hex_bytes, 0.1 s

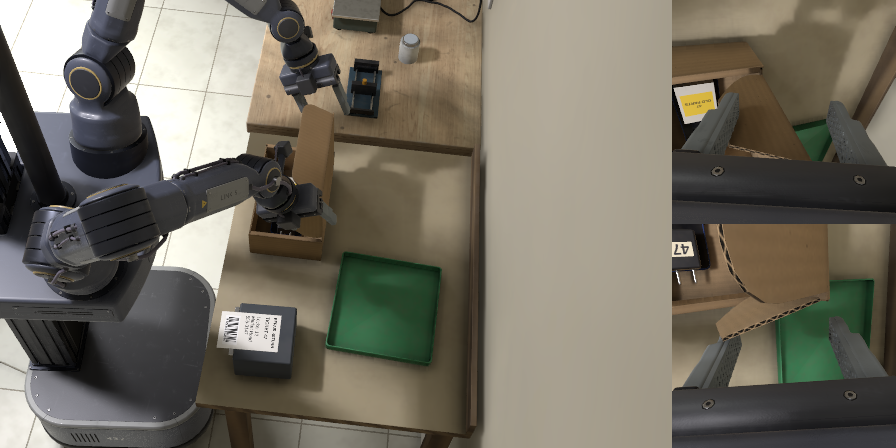R 19 1350 872, 44 88 18, 90 -43 -10, 72. L 47 1349 1143, 40 88 -26, 90 -43 -7, 72. Base. Camera 1530, 4 84 54, 100 -5 0

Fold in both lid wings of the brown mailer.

84980D84A91C9237835847B481384C9246DC873586800800800
